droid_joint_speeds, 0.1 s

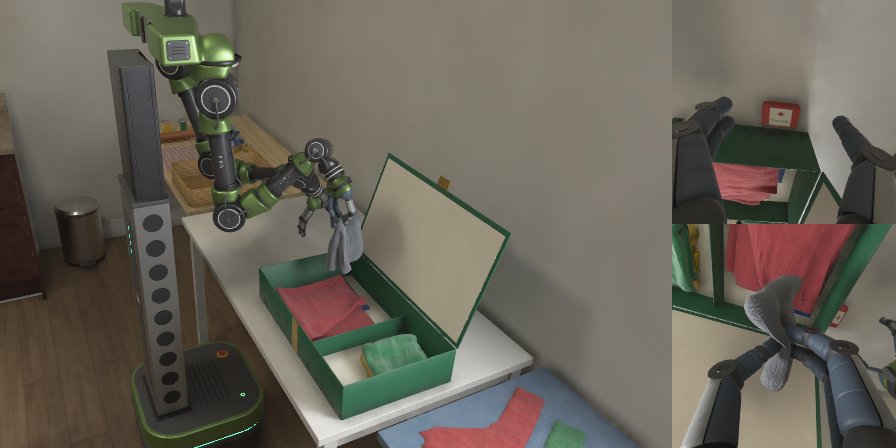R joints 22 -2 137 -26 -96 -143, 413 -401 327, 14 -1 -99, -37 93 -6, 3, tips 0 -10 144, 12 10 146, -12 9 146. L joints -50 14 86 -32 -75 -127, 458 -137 156, 0 1 -100, 100 4 0, 111, tips 0 65 146, 12 -64 147, -12 -64 147. Torso joints 768. Base. Camera -389 -1829 1185, 42 77 -47, 89 -46 5

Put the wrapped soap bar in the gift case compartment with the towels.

[0.00, 0.00, 0.00, 0.00, 0.00, 0.00, 1.00, 0.000, 0.000, 0.000, 0.000, 0.000, 0.000, 0.000, 0.000, 0.000, -0.06, 0.12, -0.32, -0.01, 0.16, 0.14, 0.12, 0.000, 0.000, 0.000, 0.000, 0.000, 0.000, 0.000, 0.000, 0.000, 0.000, 0.000, 0.000, 0.00]
